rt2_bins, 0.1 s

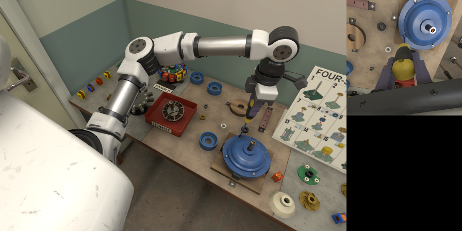R 686 -262 1026, 0 0 -100, -91 -41 0, 30. Base. Camera 199 -266 1499, 54 34 -77, 53 -85 -1

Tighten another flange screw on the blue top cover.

0 128 128 128 127 128 86 208 128 128 128
